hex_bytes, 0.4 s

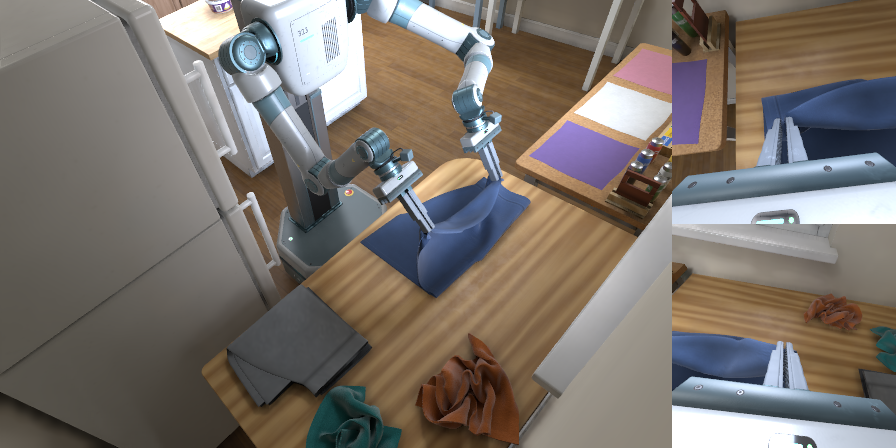R 132 900 722, 50 69 -52, -72 0 -69, 4. L 380 988 976, 36 85 -38, -72 0 -69, 10. Base. Camera 1882, -9 76 64, 99 12 0

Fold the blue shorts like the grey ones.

6C581775C8098A9809F2E78C7E87DF7FA8CA7FFF4A800800800
